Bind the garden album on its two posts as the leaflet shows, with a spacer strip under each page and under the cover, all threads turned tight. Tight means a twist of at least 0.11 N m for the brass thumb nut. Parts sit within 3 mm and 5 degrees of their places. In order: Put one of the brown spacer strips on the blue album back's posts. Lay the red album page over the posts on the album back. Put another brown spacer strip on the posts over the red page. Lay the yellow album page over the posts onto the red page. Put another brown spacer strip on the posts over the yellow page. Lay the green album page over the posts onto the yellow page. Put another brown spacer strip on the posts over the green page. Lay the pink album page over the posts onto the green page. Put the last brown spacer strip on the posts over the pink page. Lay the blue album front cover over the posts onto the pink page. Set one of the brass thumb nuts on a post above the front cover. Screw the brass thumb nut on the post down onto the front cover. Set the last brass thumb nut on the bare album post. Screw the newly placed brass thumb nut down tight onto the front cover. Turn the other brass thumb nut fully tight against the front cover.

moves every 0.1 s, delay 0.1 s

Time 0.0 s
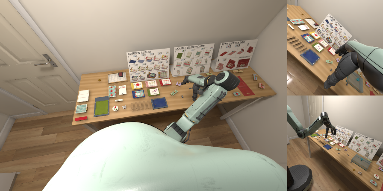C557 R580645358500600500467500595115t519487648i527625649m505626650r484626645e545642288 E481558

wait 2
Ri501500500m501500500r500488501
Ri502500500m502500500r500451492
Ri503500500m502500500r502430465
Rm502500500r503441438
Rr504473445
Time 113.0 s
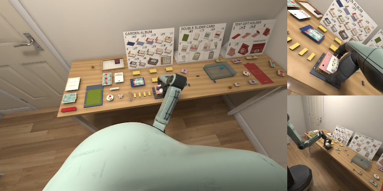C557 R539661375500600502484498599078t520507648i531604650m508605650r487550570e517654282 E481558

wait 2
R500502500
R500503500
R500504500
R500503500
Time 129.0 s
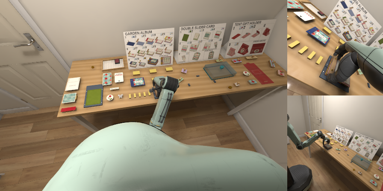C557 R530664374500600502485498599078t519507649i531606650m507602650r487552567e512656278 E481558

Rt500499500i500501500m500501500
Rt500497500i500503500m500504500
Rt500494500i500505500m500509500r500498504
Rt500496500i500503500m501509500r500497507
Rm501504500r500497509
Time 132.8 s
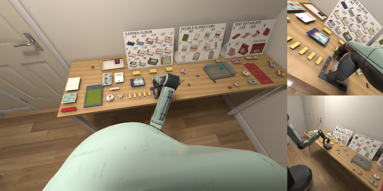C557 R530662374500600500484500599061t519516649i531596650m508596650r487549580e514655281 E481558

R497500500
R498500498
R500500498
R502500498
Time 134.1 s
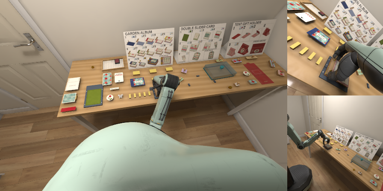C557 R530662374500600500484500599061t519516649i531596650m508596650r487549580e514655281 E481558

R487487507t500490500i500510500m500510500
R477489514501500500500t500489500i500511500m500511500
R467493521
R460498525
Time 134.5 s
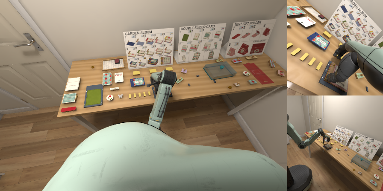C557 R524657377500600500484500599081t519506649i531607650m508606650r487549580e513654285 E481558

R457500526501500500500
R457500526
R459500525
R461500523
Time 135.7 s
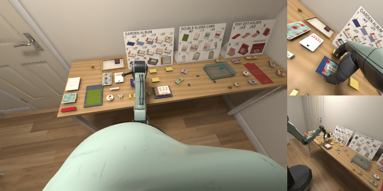C557 R489659399500600502484498599089t519502649i531610650m508610650r487549580e500649297 E481558

hold
R500506499500499500500
R500513499
R501519499500499500500
R501520499
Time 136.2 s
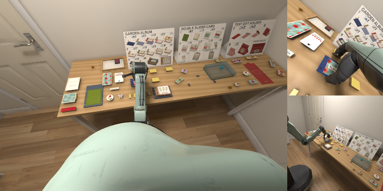C557 R489662399500600502483498598089t519502649i531610650m508610650r487549580e500650295 E481558

R500516499500499500500
R500509500
R500504500
hold
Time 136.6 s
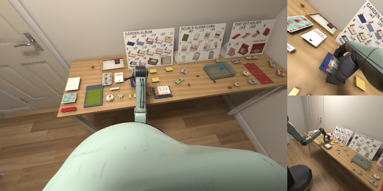C557 R489669399500600502481498598089t519502649i531610650m508610650r487549580e500651292 E481558

hold
Rt500503500i500498500m500498500
Rt500506500i500495500m500495500
Rt500509500i500492500m500491500
Rt500505500i500495500m500495500
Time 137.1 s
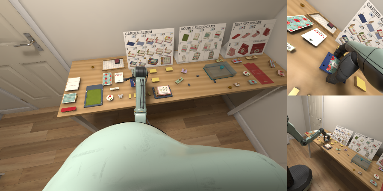C557 R489669399500600502481498598084t519505649i531608650m508608650r487549580e500651292 E481558

Rt500501500i499500500m501500500
Rt500505500i500499500m500499500r500500499
Rt500508500i500498500m500498500r500500496
Ri500497500
Ri500496500m500496500r500500496
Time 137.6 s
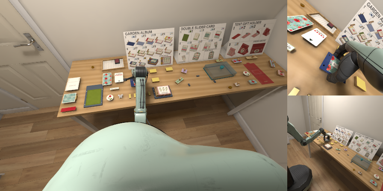C557 R489669398500600502481498598079t519508648i531606650m508606650r487549577e500651292 E481558

Rr500500497
Rt501507500r500500497
Rr500500497
Rr500501497
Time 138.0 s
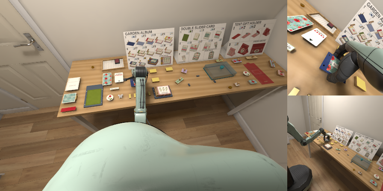C557 R489669398500600502481498598078t519508648i531605650m508605650r487549573e500651292 E481558

R500499500
R500493500
R501485499r500501498
R506476497
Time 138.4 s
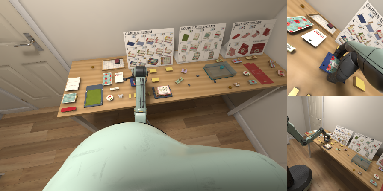C557 R489667398500600502481498598078t520508648i531605650m508605650r487550571e500651292 E481558

R513470494
R526476488
R538487482500501500500
R547495478
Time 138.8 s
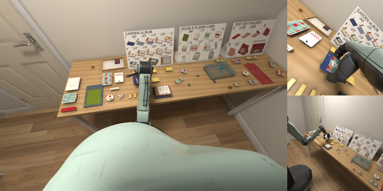C557 R498657394500600503482497598078t520508648i531605650m508605650r486550569e503650295 E481558

R549498477
R550500477
R549501477499501500500
R547500478
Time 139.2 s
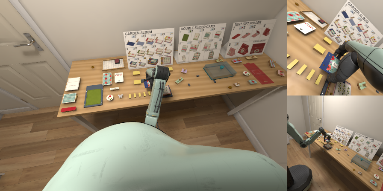C557 R520656384499600503482497598078t520508648i531605650m508605650r486550569e511652289 E481558

R543501480
R533506485
R522510490
R511511495
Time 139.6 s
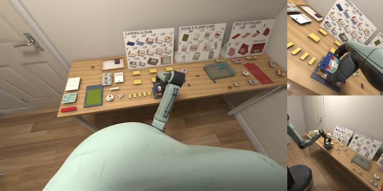C557 R537658376499600503483497599078t520508648i531605650m508605650r486550569e517653285 E481558

R503510498
R500506500500501499500
hold
hold
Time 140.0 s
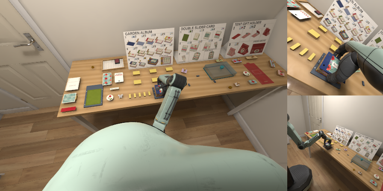C557 R539661375500600502484498599078t520508648i531605650m508605650r486550569e517654282 E481558

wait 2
R500502500
R500503500500499500500
R500504499
R500503500
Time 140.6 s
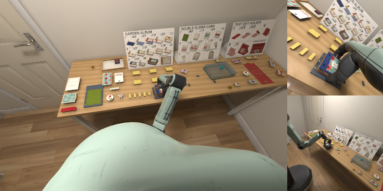C557 R539662375500600502483498599078t520508648i531605650m508605650r486550569e517654282 E481558

R500502501
hold
R499500500
R498500499
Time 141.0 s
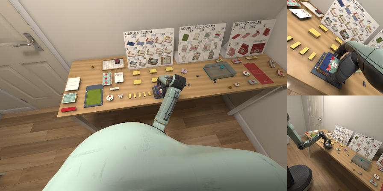C557 R539663375500600502483498599078t520508648i531605650m508605650r486550569e517654281 E481558

R500501498
R502501498
R502500500
R502500502
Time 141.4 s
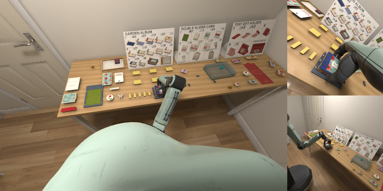C557 R539663375500600502483498599078t520508648i531605650m508605650r486550569e517654281 E481558

R500500502
R499501501
R499501500
hold
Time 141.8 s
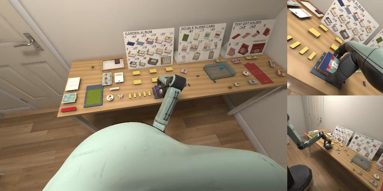C557 R539663375500600502483498599078t520508648i531605650m508605650r486550569e517654281 E481558

hold
R500503499
R500505499
R499504500
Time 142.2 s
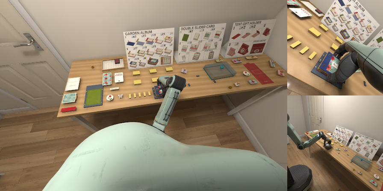C557 R539664375500600502483498599078t520508648i531605650m508605650r486550569e517654281 E481558

R498502500
R499501499
R501500498
R502500499
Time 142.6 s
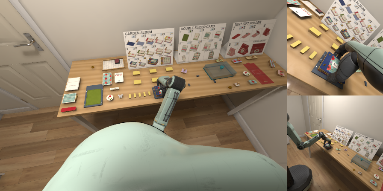C557 R539665375500600502483498599078t520508648i531605650m508605650r486550569e516655280 E481558

R502501501
R500501502
R499501502
R498501501
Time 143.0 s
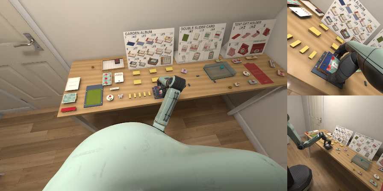C557 R539665375500600502483498599078t520508648i531605650m508605650r486550569e516655280 E481558

R498500499
R499501498
R501501499
hold
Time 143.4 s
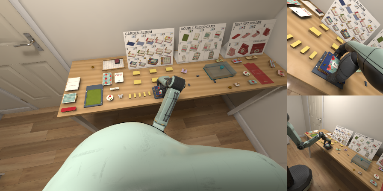C557 R539665375500600503483498599078t520508648i531605650m508605650r486550569e516655280 E481558

Rt500505500i500497500
R500501501t500502500i500499500m500499500
Rt500499500i500501500m500501500
hold
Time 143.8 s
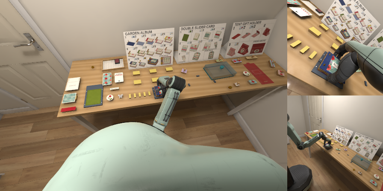C557 R539665375500600502483498599079t520507648i531605650m508605650r486550569e516655280 E481558

R500500500t500499500i500501500m500501500
Ri500501500m500501500
Rt500497500i500503500m500503500
Rt500495500i500505500m500505500r500499503
Rt500496500i500503500m500503500r500499506
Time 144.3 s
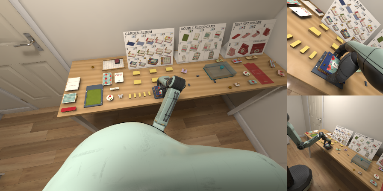C557 R539665375500600502483498599083t519505648i531607650m508607650r486550569e516655280 E481558

Rr500499507
Rr500499506
Rr500499504
Rr500499503
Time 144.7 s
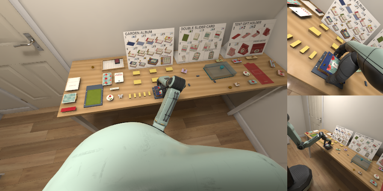C557 R539665375500600502483498599090t519502648i531610650m508610650r487549577e516655280 E481558

Rr500500502
Rt500501500
R500499500
R500495500
R500489500t500503500i499497500m500498500
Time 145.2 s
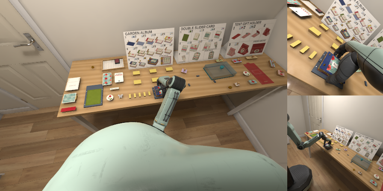C557 R539665375500600502483498599089t519502648i531610650m508610650r487548580e516655280 E481558

R500480500t500507500i499494500m500495500
R500472500t500510500i500491500m500492500
R500473500t500511500i500490500m500490500
R500478500t500511500i500489500m500489500
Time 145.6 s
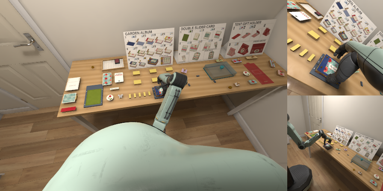C557 R539657375500600503483497599078t520508648i531604650m508605650r487548580e518653284 E481558

R500485500t500511500i500489500m500489500
R500490500t500510500i500489500m500489500
Rt500509500i500490500m500489500
Rt500507500i500495500m500495500
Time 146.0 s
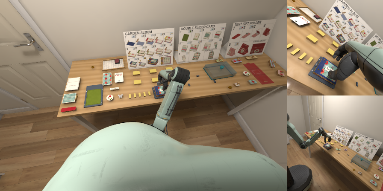C557 R539649375500600503483498599050t520522648i531591650m508592650r487548580e520651288 E481558

R500500500t500501500i500496500m500496500
Rt500502500
Rt500501500i500499500m500498499r500500499
Rt500499500m500499500r500499500
Rt500499500r500500501 B500500497
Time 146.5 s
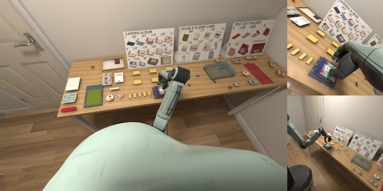C557 R539649375500600502483498599037t520527648i531584650m508584650r487548580e521651288 E481558

Rt500503500i500498500m500498500r500500499 B500500492
Rt500501500i500499500m499500500r500501500 B500500487
Rt500502500m500499500 B500500481
Ri500501500m500501500 B500500476
